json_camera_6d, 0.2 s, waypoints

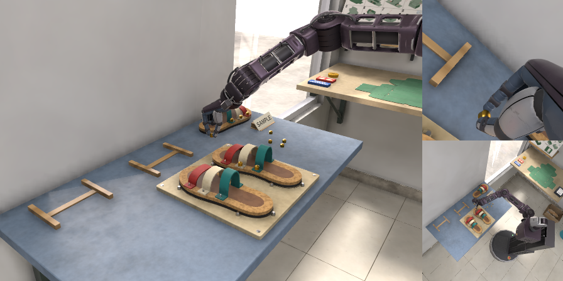R 1 -23 1084, -4 89 45, -80 -30 53, 2, tips 12 28 105, 13 49 106, 5 37 58, -8 34 51, -18 34 47. Base. Camera 513, 2 -90 -44
{"arm": {"position": [0.001, -0.023, 1.084], "rotation": [-0.603, 0.337, -0.723, -0.797, -0.296, 0.527], "gripper": 0.002, "thumb": [0.012, 0.028, 0.105], "index": [0.013, 0.049, 0.106], "middle": [0.005, 0.037, 0.058], "ring": [-0.008, 0.034, 0.051], "little": [-0.018, 0.034, 0.047]}, "base": [0.000, 0.000, 0.000]}

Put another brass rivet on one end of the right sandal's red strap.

{"arm": {"position": [0.017, -0.010, 1.024], "rotation": [-0.600, 0.341, -0.724, -0.800, -0.288, 0.527], "gripper": 0.000, "thumb": [0.013, 0.036, 0.103], "index": [0.014, 0.042, 0.104], "middle": [0.005, 0.036, 0.058], "ring": [-0.008, 0.034, 0.052], "little": [-0.018, 0.034, 0.047]}, "base": [0.000, 0.000, 0.000]}
